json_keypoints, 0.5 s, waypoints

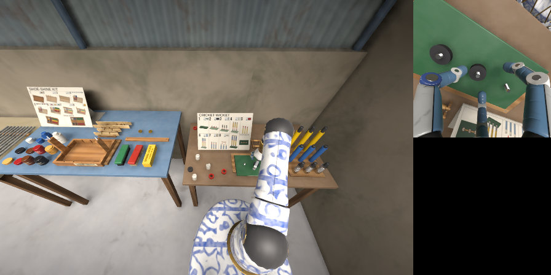R 546 -193 60, 1 0 -100, 0 100 0, 71, tips 0 -39 146, 44 25 146, -34 20 146. Base. Camera 19 152 917, 66 2 -75, 2 -100 0
{"arm": {"points": [545.4, -192.7, 179.9, 546.4, -238.2, 60.0, 546.2, -147.7, 59.8], "thumb": [0.0, -39.1, 146.3], "index": [44.2, 25.4, 146.3], "middle": [-34.5, 19.8, 146.3]}, "base": [0.0, 0.0, 0.000]}

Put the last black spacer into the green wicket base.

{"arm": {"points": [540.4, -104.9, 234.5, 540.7, -145.6, 114.3, 540.5, -62.9, 114.7], "thumb": [0.0, -39.1, 146.4], "index": [34.0, 19.4, 146.5], "middle": [-34.4, 20.4, 146.3]}, "base": [0.2, 0.1, 0.000]}
